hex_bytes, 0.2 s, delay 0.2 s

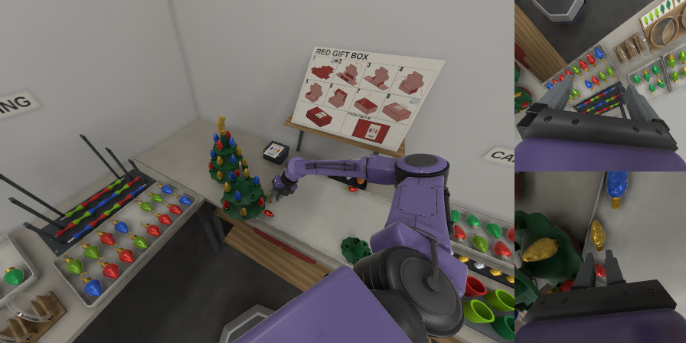R 80 650 463, -36 93 -1, 93 36 4, 21. L -553 286 108, 1 100 0, -96 0 -27, 94. Base. Head -28 46. Camera 710, 0 72 69, 100 0 0

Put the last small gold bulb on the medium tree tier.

80380587A800800800C5C800800800800800800000800800800800800
